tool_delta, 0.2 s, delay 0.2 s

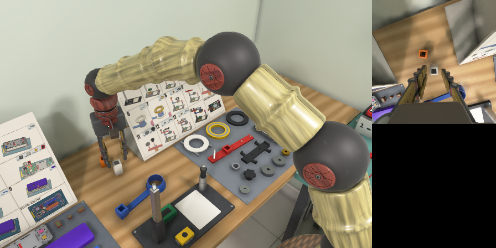R -226 726 707, 0 100 0, 90 0 44, 41. Base. Camera 795, 0 64 77, 100 0 0

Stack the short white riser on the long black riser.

R501500525500500500500 B500500500
